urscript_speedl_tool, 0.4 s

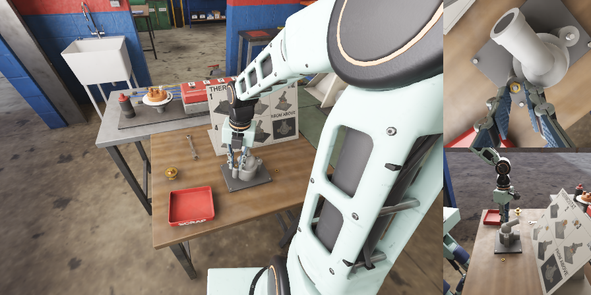R 53 501 416, 0 100 0, 98 0 -22, 21. Base. Camera 1459, 0 71 71, 100 0 0

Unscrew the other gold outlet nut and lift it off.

speedl(in_tool([0.005, -0.012, 0.000, 0.00, 0.00, 1.87]), a=5)
rq_move(217)
set_base([0.000, 0.000, 0.000])
